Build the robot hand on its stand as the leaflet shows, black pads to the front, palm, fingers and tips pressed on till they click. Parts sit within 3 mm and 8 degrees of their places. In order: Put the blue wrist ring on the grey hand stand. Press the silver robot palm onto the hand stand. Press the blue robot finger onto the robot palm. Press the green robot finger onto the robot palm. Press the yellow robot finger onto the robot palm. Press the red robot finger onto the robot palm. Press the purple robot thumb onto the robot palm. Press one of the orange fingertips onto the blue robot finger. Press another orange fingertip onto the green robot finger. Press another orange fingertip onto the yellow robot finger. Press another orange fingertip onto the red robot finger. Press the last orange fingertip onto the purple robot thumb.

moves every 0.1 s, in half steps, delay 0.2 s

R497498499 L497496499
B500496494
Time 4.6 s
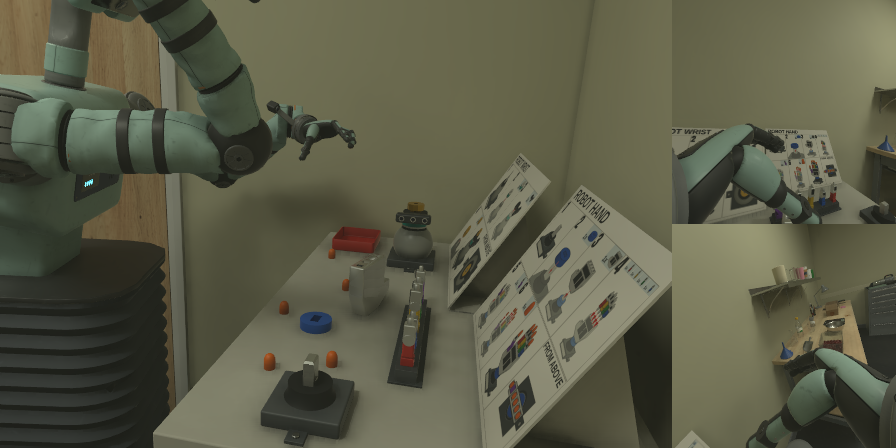C515 R478477374587548491487504401081t513490603i518589604m503590605e467517431 L496528510502548412409537518081t513510603i518411604m503411605e426555593

B500486480
B499474463
B498464450
B498459443
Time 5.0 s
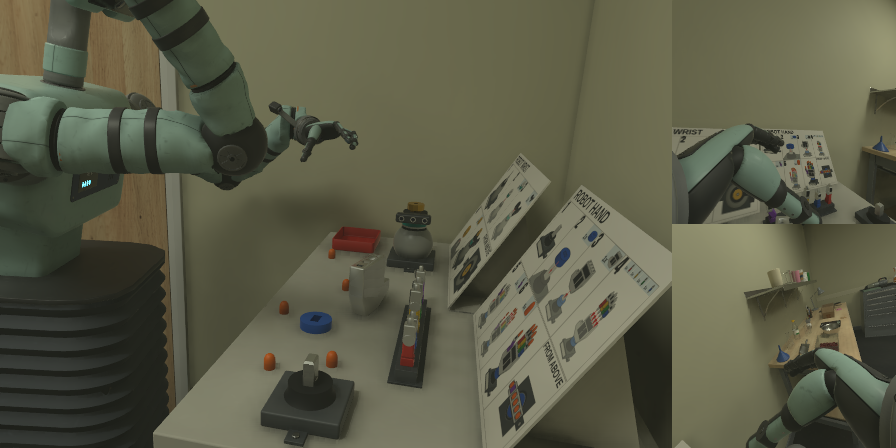C515 R471476364587548485481503402081t513490603i518589604m503590605e464517419 L498529498497547412410537523081t513510603i518411604m503411605e433555583

B498460445
B499467454
L497498512 B499478469
B500491486
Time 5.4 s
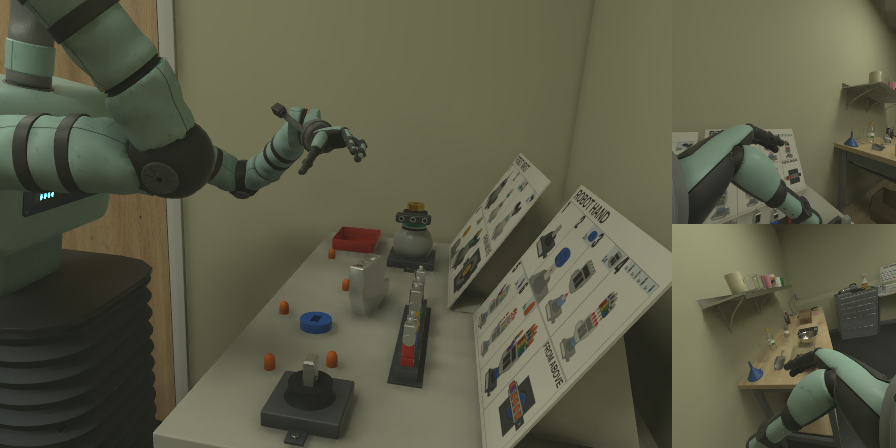C515 R450478328583548472466504406081t513490603i518589604m503590605e452517389 L498528456483548414415537537081t513510603i518411604m503411605e447555555

hold
hold
hold
hold
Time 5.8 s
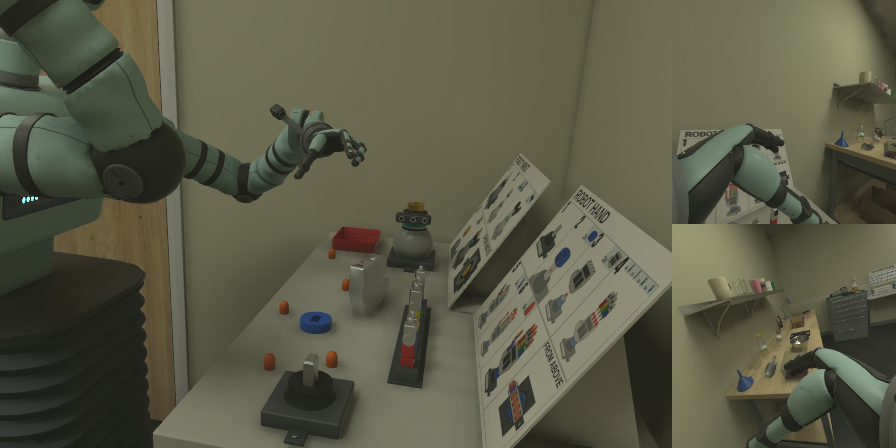C515 R447477327582548470464503407081t513490603i518589604m503590605e450517384 L498529454481547414416537539081t513510603i518411604m503411605e449555551

hold
hold
hold
R502500504500498500500
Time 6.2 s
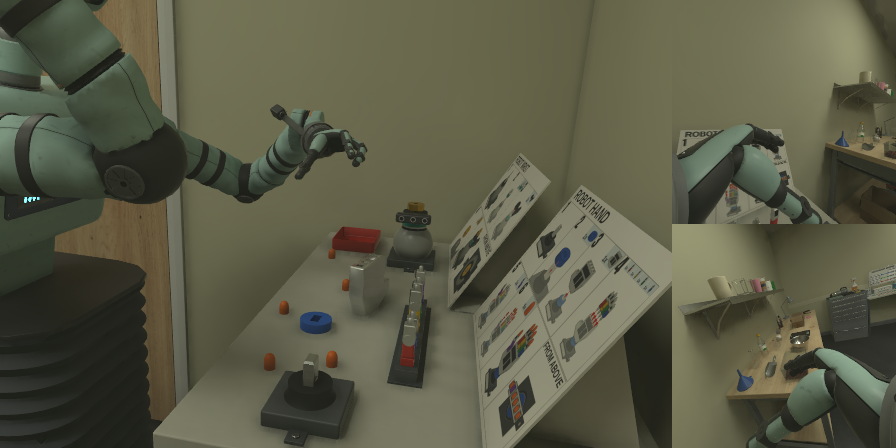C515 R447477325583548470464504407081t513490603i518589604m503590605e450517384 L498528452481548414416537539081t513510603i518411604m503411605e450555551

R514522511498492501500t500502501i500499501m500499500
R530546521496484502500t500511503i500493502m500496501
R544562532495478504500t500502500i500499500m500499500
R550570540494474505500t501500500i500501500m500498500e487588542
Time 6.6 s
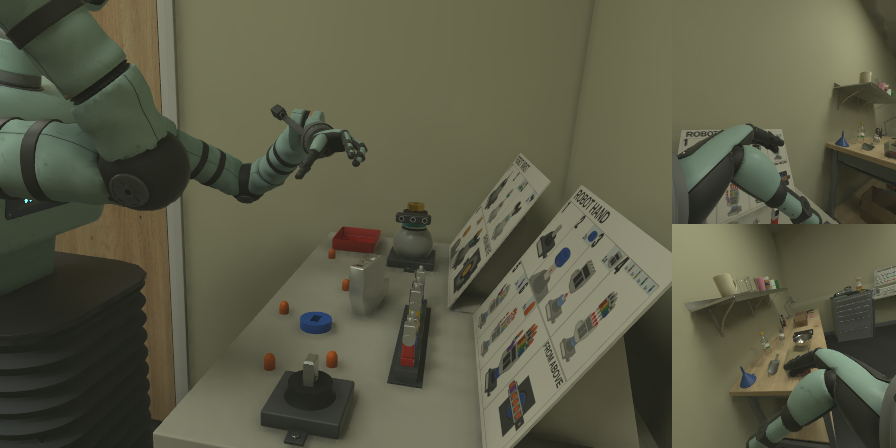C515 R452484330584548476472501404078t513495605i518583606m503588606e450523388 L498528453481548414416537539081t513510603i518411604m503411605e450555551

R552570548492472506500t500497499e478598528
R550570554492472506500i500502499e468602516
R547568557494472505500e460600508
R546564562495470507500e454596502
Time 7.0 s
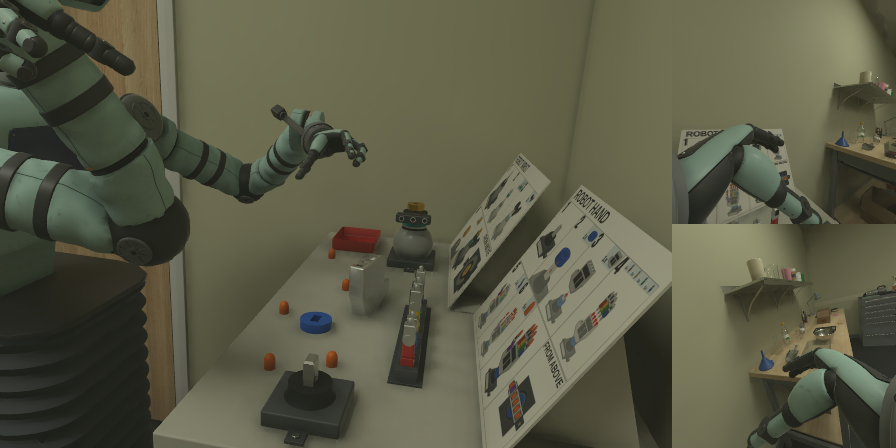C515 R464501341585551490491494401081t513493604i518585605m503587605e445544395 L498528453481548414416537539081t513510603i518411604m503411605e450555551

R544562568493470508500e448590494
R541562571492470506500e444586485
R537560573492470506500e444578476
R536558576493470508500e444566467
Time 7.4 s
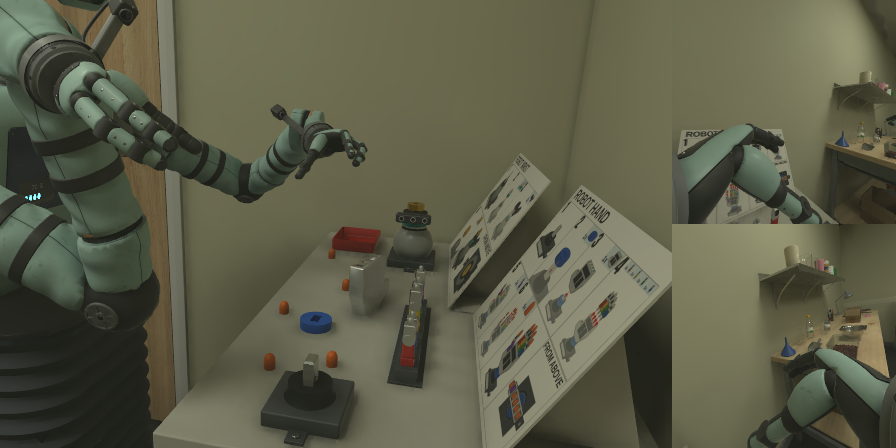C515 R473513355584555502510489401081t513492604i518586605m503587605e434564393 L498528453481548414416537539081t513510603i518411604m503411605e450555551

R534556579495470509500e445554478
R527556580495470509500e449546491
R526556581495470507500e454540491
R525556584495470507500e460532468
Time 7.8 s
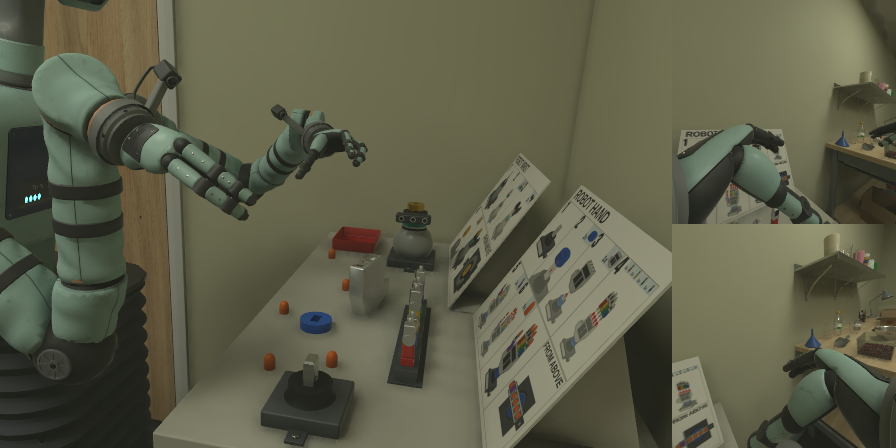C515 R480527373578560516531485406081t513492604i518586605m503587605e422577389 L498528453481548414416537539081t513510603i518411604m503411605e449555551

R523556584495470509500e467520440
R520556584495470509500e474506428
R517558583496470511500e483496428
R515558582496470511500e491494449
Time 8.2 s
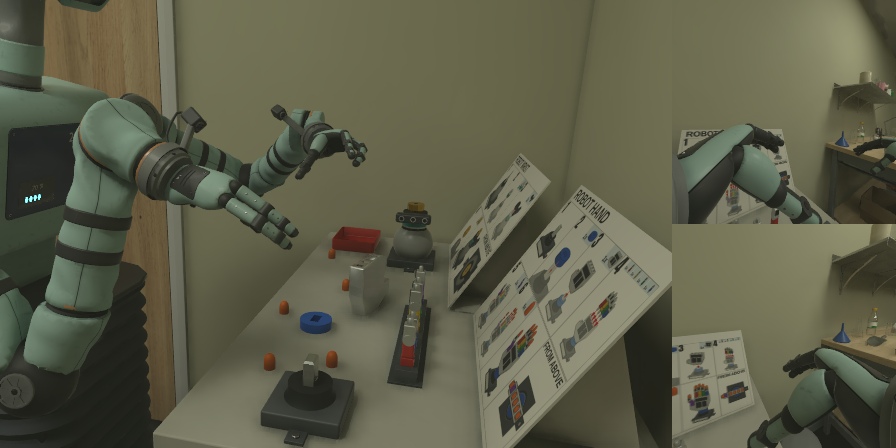C515 R485541395568566531554483417081t513492604i518586605m503587605e415581379 L498528453481548414416537539081t513510603i518411604m503411605e450555551

R513560583497468512500e493498472
R513560583497468512500e496498487
R513560583495470513500e501496493
R512560581495470513500e508494494
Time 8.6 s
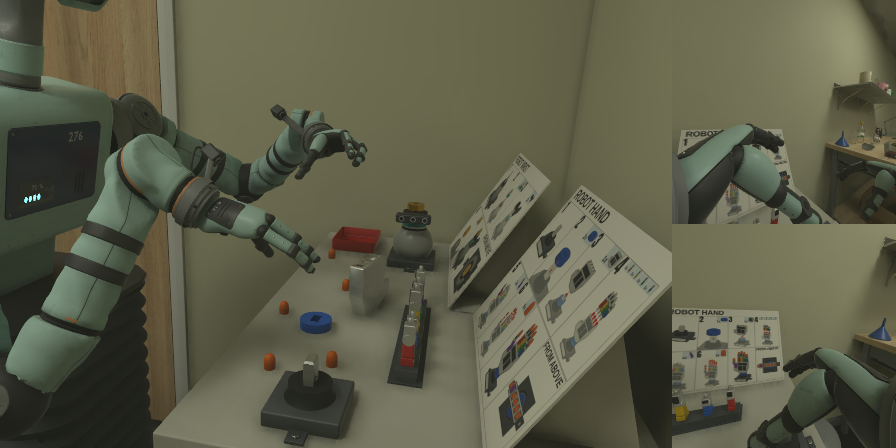C515 R488555414554573542572486432081t513492604i518586605m503587605e413581373 L498528453481548414416537539081t513510603i518411604m503411605e450555551

R512562581495468513500
R512562581493468512500
R512562581493470512500
R514562580492470515500e528482511
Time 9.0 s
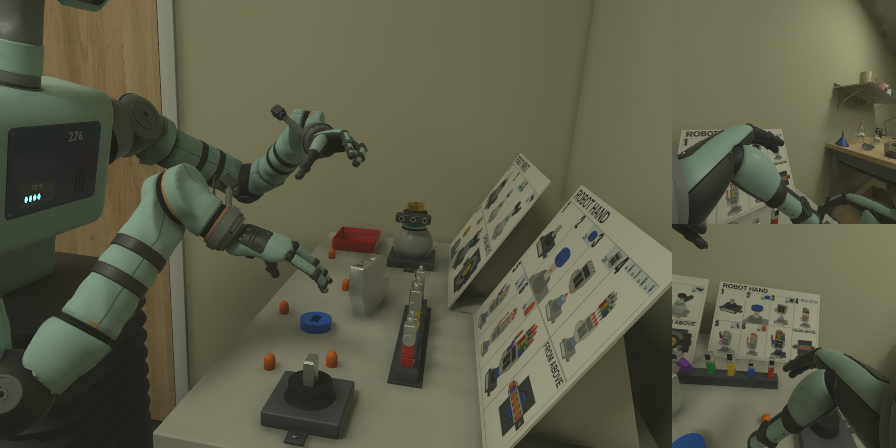C515 R490568430538579548585491448081t513492604i518586605m503587605e415580374 L498528453481548414416537539081t513510603i518411604m503411605e450555551

R516562579489470514500e538474510
R518560575488470512500e549460505
R518552565490474511500e547460511
R514538549493482508500e539462512
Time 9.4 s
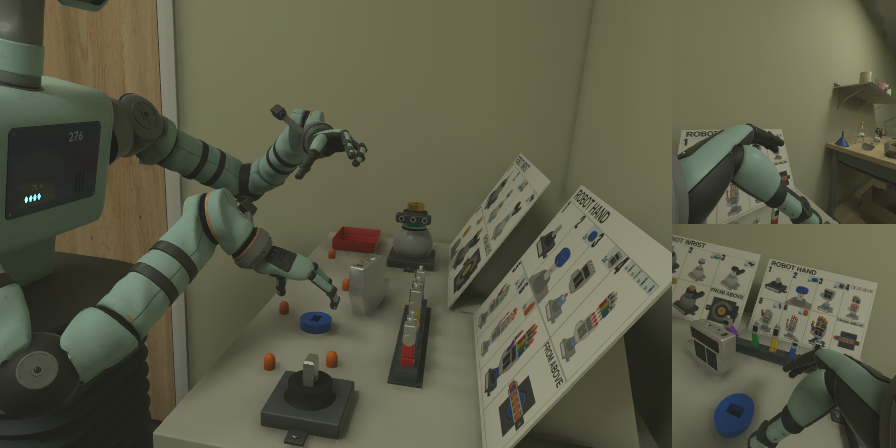C515 R493583449518586548595497469081t513492604i518586605m503587605e423575377 L498528453481548414416537539081t513510603i518411604m503411605e450555551

R508518525495490504500e529470501
R504502505e519478493
Re510488493
R498496496
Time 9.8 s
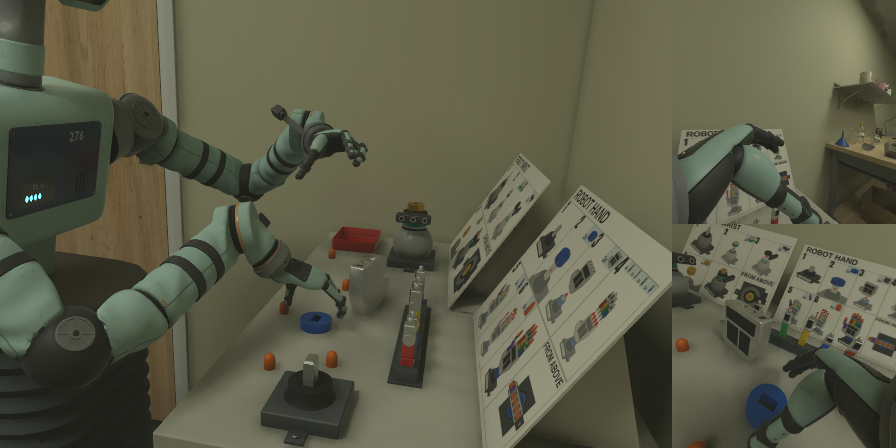C515 R495589456510588546597501477081t513492604i518586605m503587605e429569378 L498528453481548414416537539081t513510603i518411604m503411605e450555551

hold
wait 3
R498496496
R496494497
R496494497
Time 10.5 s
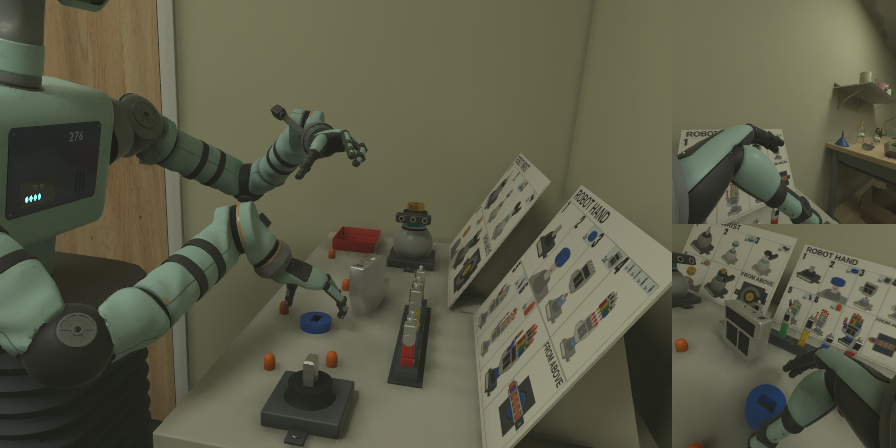C515 R495589455510588546597500477081t513492604i518586605m503587605e430568378 L498528453481548414416537539081t513510603i518411604m503411605e450555551

hold
hold
R498514505499500498500t500503501i500497501m500499500
R499530512t500507501i500494501m500496500
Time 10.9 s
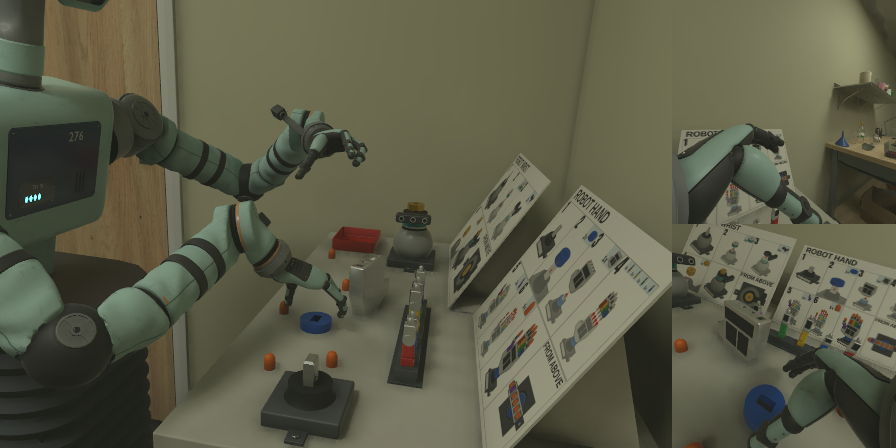C515 R495588455510588546597500477081t513492604i518586605m503587605e429568378 L498528453481548414416537539081t513510603i518411604m503411605e450555551

R501532511t500506500i500494500m500496500
R501526506m500496500
R498514501t500503500i500497500m500495500
Rt500504500i500496500m500495500
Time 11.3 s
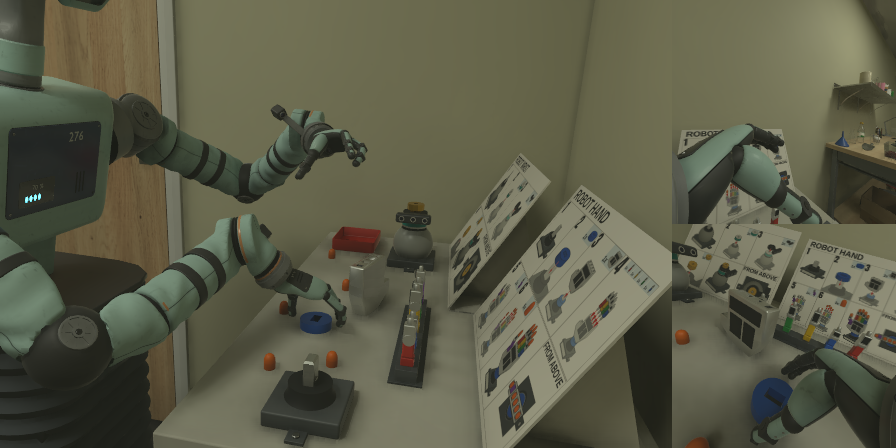C515 R495595457511589545597500477069t513499605i518579605m503583605e428570380 L498528453481548414416537539081t513510603i518411604m503411605e450555551

Rt500505500i500495500m500495500
Rm500495500
Rt500504500i500496500m500495500
Rt500504500i500495500m500495500
